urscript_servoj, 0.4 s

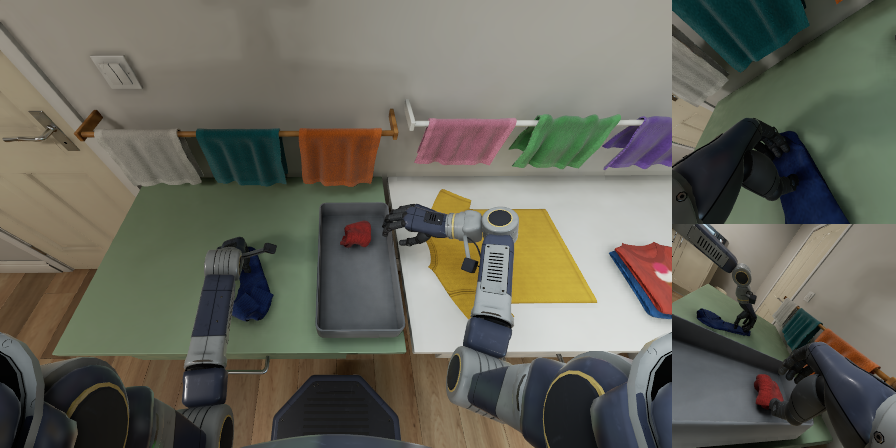R joints 22 18 -2 77 66 -91 -85, 486 -155 953, 17 44 -88, 33 82 47, 37, tips 15 21 124, 21 73 125, 4 73 125, -13 73 122, -28 76 109. L joints 12 2 -6 83 -12 -50 20, 482 267 817, 1 0 -100, -93 -37 -1, 34, tips 15 -22 125, 21 -70 126, 4 -71 125, -13 -72 121, -28 -73 110. Torso joints 709. Base. Head 0 55. Camera 104 -1 1559, 57 0 -82, 0 -100 0
servoj([0.3910, 0.3139, -0.0316, 1.3418, 1.1441, -1.5917, -1.4867]) # right
rq_move(157) # right
set_thumb([0.015, 0.021, 0.124]) # right
set_index([0.021, 0.073, 0.125]) # right
set_middle([0.004, 0.073, 0.125]) # right
set_ring([-0.013, 0.073, 0.122]) # right
set_little([-0.028, 0.076, 0.109]) # right
servoj([0.2074, 0.0329, -0.1049, 1.4557, -0.2054, -0.8644, 0.3576]) # left
rq_move(164) # left
set_thumb([0.015, -0.022, 0.125]) # left
set_index([0.021, -0.070, 0.126]) # left
set_middle([0.004, -0.071, 0.125]) # left
set_ring([-0.013, -0.072, 0.121]) # left
set_little([-0.028, -0.073, 0.110]) # left
set_torso([0.709])
set_base([0.000, 0.000, 0.0000])
set_head([-0.0005, 0.9607])

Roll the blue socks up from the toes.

servoj([0.3909, 0.3138, -0.0317, 1.3433, 1.1441, -1.5921, -1.4853]) # right
rq_move(156) # right
set_index([0.021, 0.072, 0.125]) # right
set_little([-0.028, 0.075, 0.109]) # right
servoj([0.2076, 0.0311, -0.1047, 1.4460, -0.2059, -0.8577, 0.3584]) # left
rq_move(253) # left
set_thumb([0.017, -0.048, 0.117]) # left
set_index([0.021, -0.056, 0.122]) # left
set_middle([0.004, -0.064, 0.123]) # left
set_ring([-0.013, -0.065, 0.121]) # left
set_little([-0.028, -0.067, 0.110]) # left
set_base([0.000, 0.000, -0.0001])
